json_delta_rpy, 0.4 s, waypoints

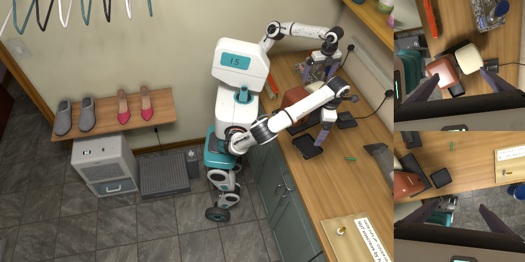R 386 -212 347, 0 0 -100, 0 -100 0, 128. L 441 174 300, 0 0 -100, 96 29 0, 128. Base. Camera 34 -982 1310, -13 58 -80, 99 16 -5

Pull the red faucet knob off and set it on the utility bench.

{"right": {"position": {"x": -0.1, "y": 0.3, "z": 0.1}, "rotation": {"roll": -0.1, "pitch": 0.0, "yaw": 0.0}}, "left": {"position": {"x": -0.7, "y": 0.6, "z": 0.1}, "rotation": {"roll": -0.1, "pitch": -0.1, "yaw": 0.0}}, "base": {"forward": 0.0, "left": 0.0, "turn_left": -3.9}}
